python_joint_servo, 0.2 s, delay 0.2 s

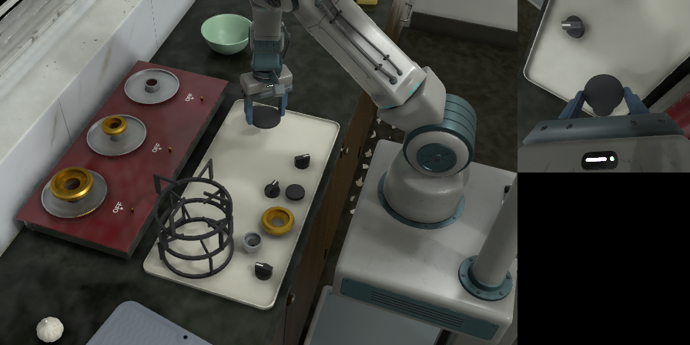R joints -3 45 -39 118 51 35 -24, 448 -205 75, 0 0 -100, 74 67 0, 72. Torso joints 597. Camera 100 828 1067, 22 -64 -74, -94 -34 1
arm.servo_j([-0.060, 0.792, -0.676, 2.066, 0.896, 0.605, -0.414])
arm.gripper.move(0.072)
torso.move(0.597)

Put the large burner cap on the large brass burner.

arm.servo_j([-0.324, 0.795, -0.715, 1.926, 0.778, 0.725, -0.163])
arm.gripper.move(0.062)
